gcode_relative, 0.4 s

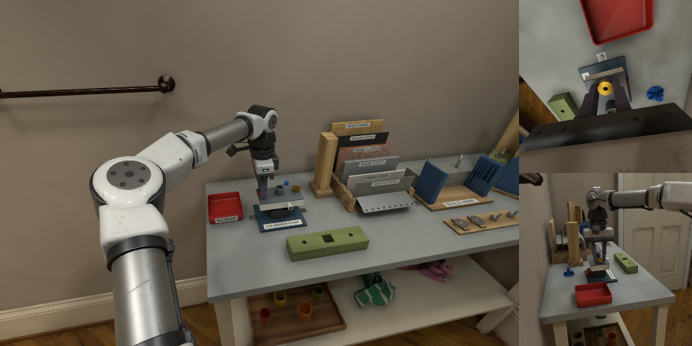R 767 -311 908, -1 -1 -100, 95 -31 0, 26. Camera 250 -41 1342, 75 -38 -54, -45 -89 0

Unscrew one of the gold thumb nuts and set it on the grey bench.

G91 G1 X0.0 Y0.0 Z-0.8 A-0.3 B-0.1 C18.2 S0.4
